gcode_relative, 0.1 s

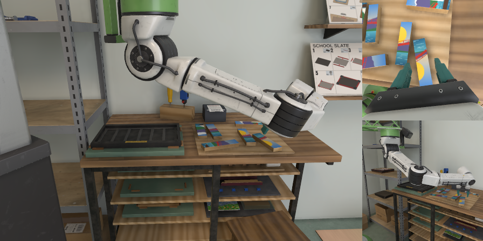R 854 -210 934, 34 41 -85, 77 -64 0, 60. Base. Camera -200 -433 1335, 79 51 -34, 54 -84 0

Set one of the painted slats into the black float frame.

G91 G1 X2.3 Y3.8 Z-10.4
